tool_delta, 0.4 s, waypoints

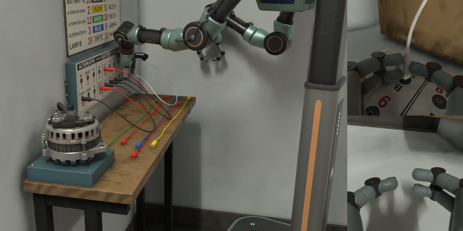R 173 342 1960, -3 98 19, -100 -4 6, 18, tips 0 -18 130, 12 17 131, -12 17 130. L -183 368 1749, -2 80 60, -15 59 -79, 6, tips 0 13 129, 12 -10 130, -12 -10 130. Base. Camera 501, 0 30 95, 100 -1 0

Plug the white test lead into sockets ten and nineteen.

R500500500500500500499t500500500i500500500m500499500 L484500501500500500494t500483489i500513492m500514492 B500500500
